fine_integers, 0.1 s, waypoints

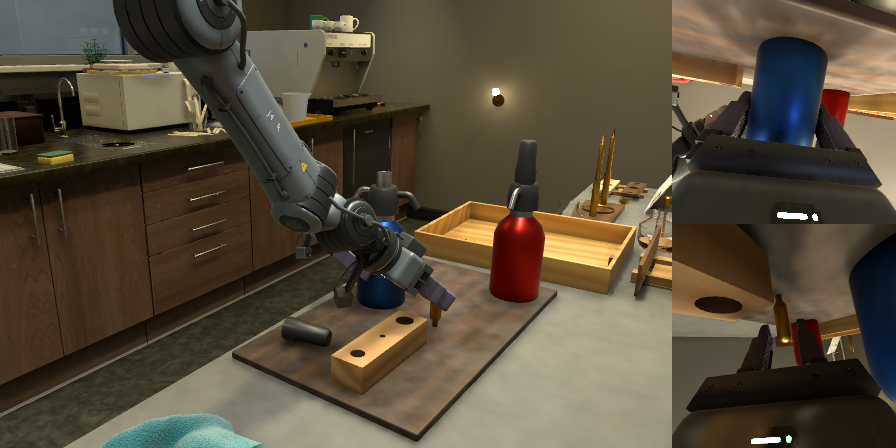R 401 -51 67, 72 28 -64, -36 93 0, 36. L 329 58 82, 68 -55 -48, 63 78 0, 86. Base. Camera 181 -857 432, 7 95 -29, 100 -8 0
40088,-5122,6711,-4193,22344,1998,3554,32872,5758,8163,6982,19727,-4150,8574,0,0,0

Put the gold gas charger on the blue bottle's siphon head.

40369,-5083,5934,-4213,22382,2010,0,32959,5710,8249,6969,19657,-4145,7767,6,31,-1
